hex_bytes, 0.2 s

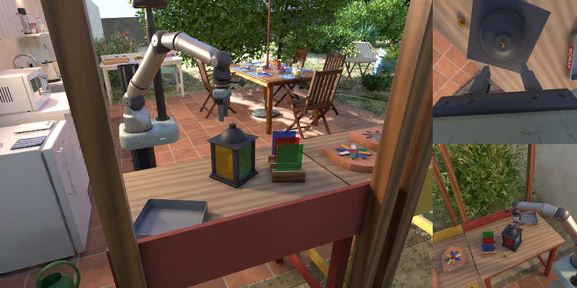R 13 365 1095, 0 100 0, -30 1 -95, 53. Camera 649, -2 41 91, 100 4 0

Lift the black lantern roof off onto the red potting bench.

88B80084C7F780A80E843
